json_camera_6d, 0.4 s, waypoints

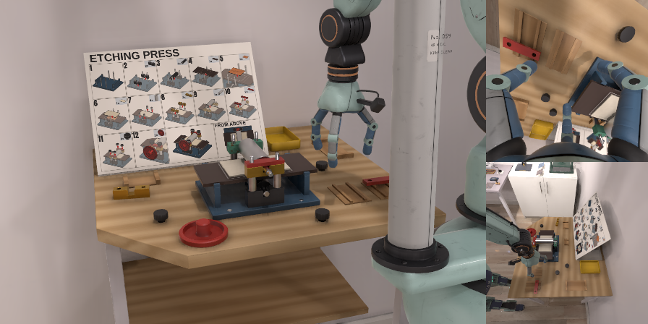R 200 -23 1110, 3 93 36, -99 8 -13, 102, tips 0 -59 147, 51 30 146, -51 29 147. Base. Camera 482, -2 -93 -36
{"arm": {"position": [0.200, -0.023, 1.110], "rotation": [0.154, 0.354, -0.923, -0.988, 0.079, -0.134], "gripper": 0.102, "thumb": [0.000, -0.059, 0.147], "index": [0.051, 0.030, 0.146], "middle": [-0.051, 0.029, 0.147]}, "base": [0.000, 0.000, 0.000]}

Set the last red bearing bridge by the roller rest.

{"arm": {"position": [0.085, -0.040, 1.026], "rotation": [0.595, 0.273, -0.756, -0.803, 0.231, -0.549], "gripper": 0.102, "thumb": [0.000, -0.059, 0.147], "index": [0.052, 0.030, 0.146], "middle": [-0.051, 0.030, 0.146]}, "base": [0.000, 0.000, 0.000]}
